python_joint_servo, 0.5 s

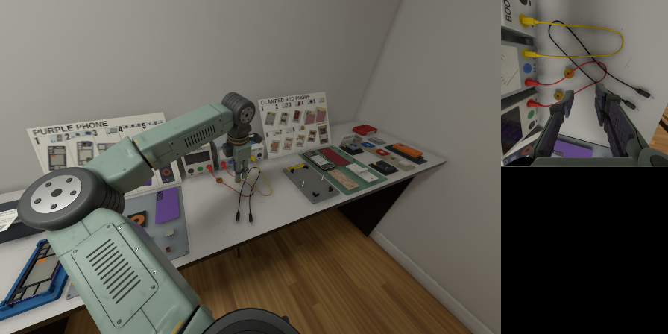R joints -61 106 75 106 80 95 13, 725 49 936, 18 6 -98, -85 -48 -19, 36. Torso joints 577. Base. Camera 243 0 1320, 80 0 -61, 1 -100 0
arm.servo_j([-1.057, 1.858, 1.307, 1.850, 1.394, 1.653, 0.220])
arm.gripper.move(0.036)
torso.move(0.577)
base.move(0.000, 0.000, 0.000)

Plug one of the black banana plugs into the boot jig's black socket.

arm.servo_j([-1.097, 1.915, 1.377, 1.869, 1.096, 1.740, -0.533])
